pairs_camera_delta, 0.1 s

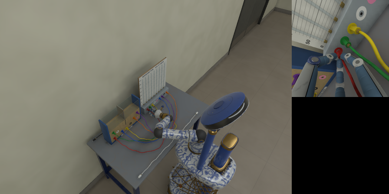R 51 148 2201, -70 -24 67, 24 80 54, 10, tips 0 -19 147, 10 3 150, -9 4 150. Base. Camera 1768, -3 -69 -72

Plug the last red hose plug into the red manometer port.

position x=-5 y=-2 z=+2 rotation rx=+0.2 ry=-0.2 rz=+0.1 grip=-10 thumb thumb_x=+0 thumb_y=+0 thumb_z=+0 index index_x=-13 index_y=-3 index_z=-6 middle middle_x=+13 middle_y=-4 middle_z=-6
